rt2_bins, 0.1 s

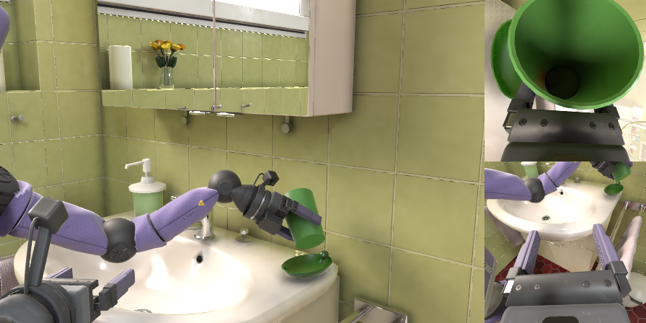R 294 -63 159, 23 97 -7, 97 -23 5, 68. L 605 279 102, 88 -4 -48, 37 -58 73, 61. Camera 440 -571 380, 5 98 -17, 100 -5 0

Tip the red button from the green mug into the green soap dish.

0 128 128 128 128 128 128 0 133 118 125 114 125 129 50
